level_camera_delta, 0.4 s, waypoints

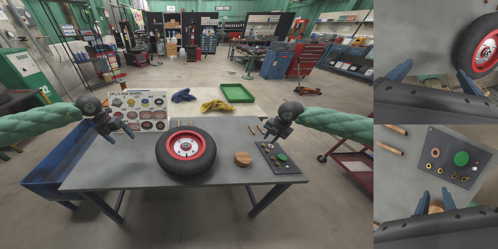R 463 505 488, 5 99 14, 61 8 -79, 30. L -327 456 444, 34 94 1, 94 -34 -1, 110. Base. Camera 1425, 0 63 78, 100 0 0

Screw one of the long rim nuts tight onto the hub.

R584521494484508507500 L500500500 B500500500
